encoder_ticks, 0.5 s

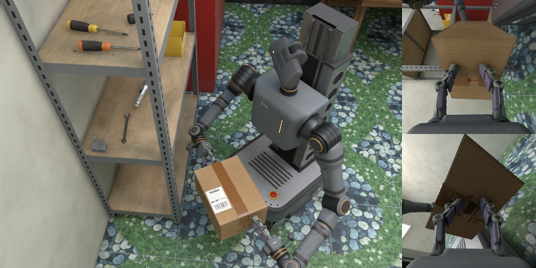R joints -32 33 107 125 -62 133, 337 -126 382, 33 94 -5, 44 -20 -88, 52. L joints -1 32 76 119 -104 -11, 374 205 393, -12 -99 -1, -3 1 -100, 54. Torso joints 219. Camera 940 591 1812, -38 -50 -78, -78 63 -2
1683,2423,3270,3472,1348,3563,52,2037,2414,2917,3408,867,1921,54,219

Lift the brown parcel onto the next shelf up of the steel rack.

1685,2358,3291,3413,1329,3585,47,2036,2428,2915,3423,866,1919,49,219
